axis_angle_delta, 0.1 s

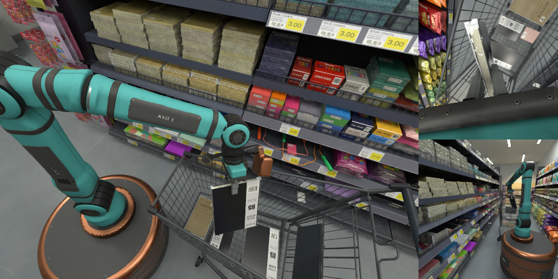R 302 -544 884, -26 -27 -93, 69 62 -37, 14. Base. Camera -10 -597 1497, 57 29 -76, 50 -87 4

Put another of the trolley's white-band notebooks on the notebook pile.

position: 1.5 6.1 2.8; rotation: -0.28 0.14 0.95 7.9; gripper: 0.0
base: 0.0 0.0 0.0
